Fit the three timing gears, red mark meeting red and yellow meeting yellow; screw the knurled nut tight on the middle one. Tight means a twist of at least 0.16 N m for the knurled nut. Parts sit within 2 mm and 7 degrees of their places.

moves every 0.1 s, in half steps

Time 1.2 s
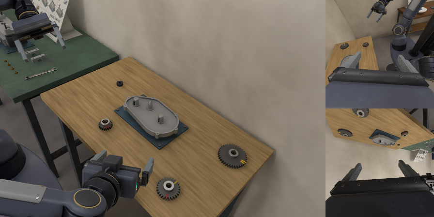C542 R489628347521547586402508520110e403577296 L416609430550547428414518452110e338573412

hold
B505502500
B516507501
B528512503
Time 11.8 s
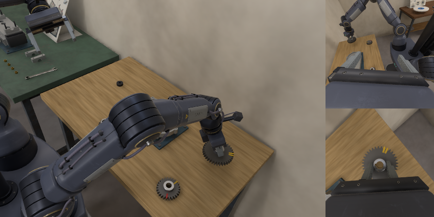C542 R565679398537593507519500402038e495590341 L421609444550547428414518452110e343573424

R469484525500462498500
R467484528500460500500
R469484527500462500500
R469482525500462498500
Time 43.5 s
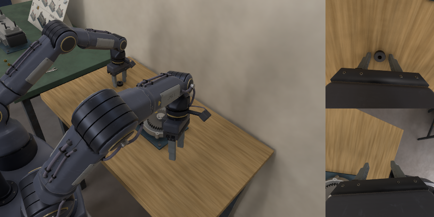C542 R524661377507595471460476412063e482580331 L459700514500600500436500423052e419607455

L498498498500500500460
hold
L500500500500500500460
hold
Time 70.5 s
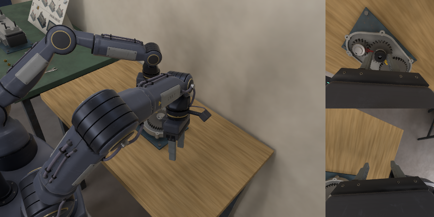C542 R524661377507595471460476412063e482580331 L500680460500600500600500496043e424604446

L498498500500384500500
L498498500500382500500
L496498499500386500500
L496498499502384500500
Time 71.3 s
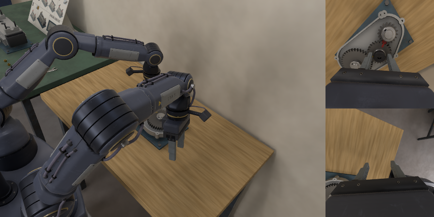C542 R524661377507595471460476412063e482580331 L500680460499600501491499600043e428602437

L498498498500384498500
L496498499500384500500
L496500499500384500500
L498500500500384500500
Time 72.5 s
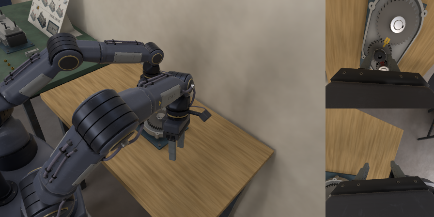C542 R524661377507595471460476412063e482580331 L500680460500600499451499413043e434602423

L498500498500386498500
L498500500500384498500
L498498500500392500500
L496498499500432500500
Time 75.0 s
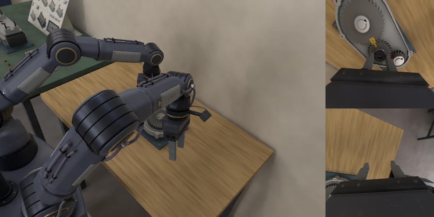C542 R524661377507595471460476412063e482580330 L500680460500600500401500513033e431601429

L494498499498614500500
L494498499498614500500
L494498499500612500500
L494498499500616500500
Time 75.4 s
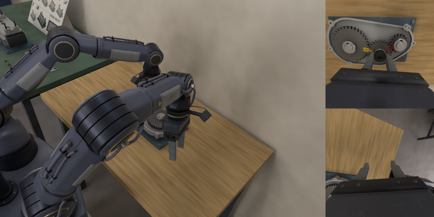C542 R524661377507595471460476412063e482580330 L500680460500600500443500582033e429601434

L494498499500616502500
L494498499500614502500
L494498499500614502500
L494498499500614502500
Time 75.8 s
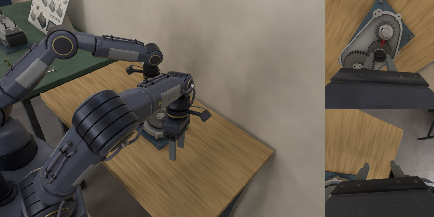C542 R524661377507595471460476412063e482580330 L500680460500600501525499597033e427602439

L494498501500616500500
L494498501500616500500
L494498501500614500500
L494498501500614500500
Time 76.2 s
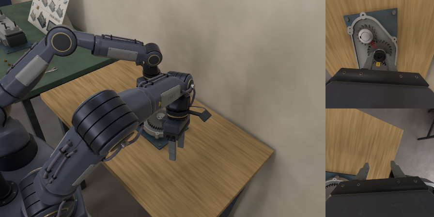C542 R524661377507595471460476412063e482580330 L500680460501600500589499545033e425603443

L494498501500614500500
L494498501500614500500
L494498501500616500500
L496498501500616500500
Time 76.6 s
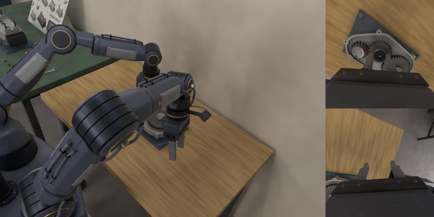C542 R524661377507595471460476412063e482580330 L500681460501600500593499463033e424605448

L496498501500614500500
L496498501500616500500
L496498501500608500500
L496498501500568500500
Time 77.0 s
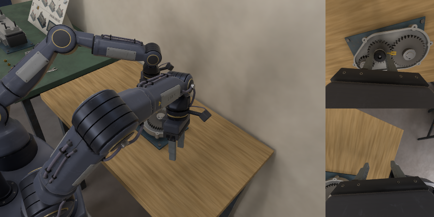C542 R524661377507595471460476412063e482580330 L500680460500600500544500410033e423608451

L496498501500526498500
hold
hold
L496498501500500500527
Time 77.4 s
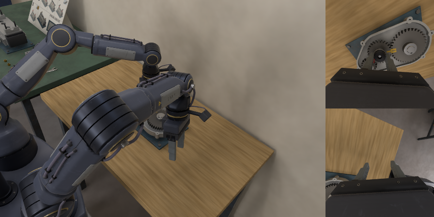C542 R524661377507595471460476412063e482580330 L500680460501600499526499403033e423608452

hold
hold
hold
hold
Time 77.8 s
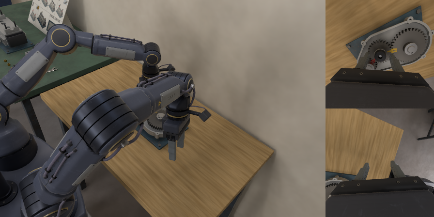C542 R524661377507595471460476412063e482580331 L500680460501600500526499403060e422608452

hold
L498496498
L496476499
L493454495502498498500
L478440491506490491500
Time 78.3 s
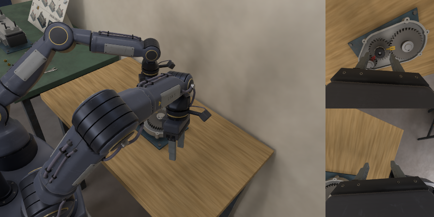C542 R524661377507595471460476412063e482580331 L499674460502600500527500404060e421606451

L458436484508482482500
L445442481511478477500
L442452480513476477500
L447460481514476479500e421432468
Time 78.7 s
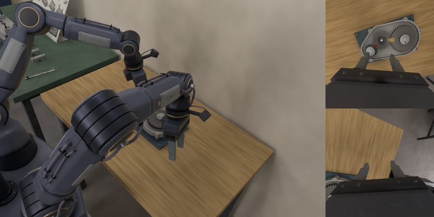C542 R524661377507595471460476412063e482580330 L488663456517598511543503410060e404590449

L449462480514478481500
L458470484511482485500
L472478492508488490500
L485488497
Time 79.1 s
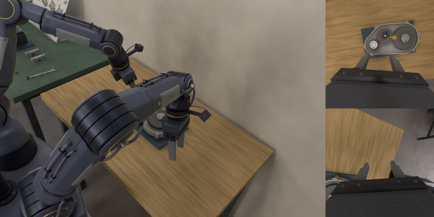C542 R524661377507595471459476412063e482580331 L481658453525594521553504415060e392580443

L493496497
hold
hold
hold
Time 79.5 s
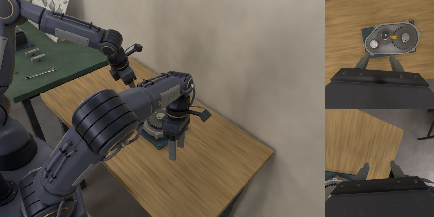C542 R524661377507595471460476412063e482580331 L481658453525595521553505415060e391579443

L498498500
hold
hold
hold
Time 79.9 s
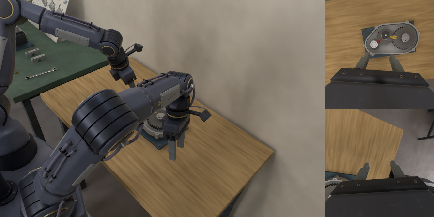C542 R524661377507595471460476412063e482580331 L481658453525595521553505415060e391580443

done
